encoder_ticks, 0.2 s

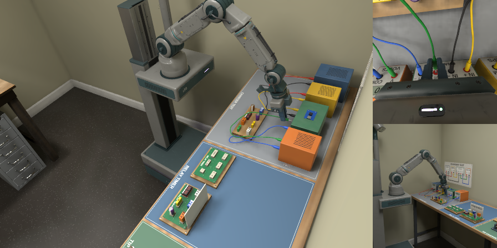R joints 2 48 5 94 -7 23 2, 669 19 61, 26 3 -97, -7 100 1, 10. Torso joints 536. Camera 977 -909 948, -52 52 -68, 78 61 -13
2074,2599,2108,3120,1973,2307,2073,10,536

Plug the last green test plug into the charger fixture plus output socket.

2073,2608,2106,3119,1973,2297,2074,0,537
